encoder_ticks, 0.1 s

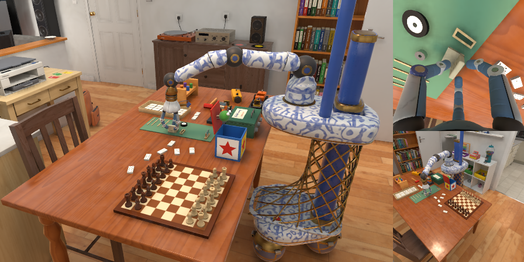R joints -16 76 6 41 -7 62 -72, 673 204 47, 2 1 -100, -4 100 1, 36, tips 0 -26 146, 22 13 147, -23 13 146. Torso joints 556. Base. Camera 59 1514 760, 30 -84 -46, -94 -34 0
1863,2913,2118,2514,1972,2754,1233,36,0,-26,146,22,13,147,-23,13,146,556,0,0,2048

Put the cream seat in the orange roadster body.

1863,2913,2118,2515,1972,2753,1233,29,0,-22,146,19,10,147,-20,12,146,556,0,0,2048
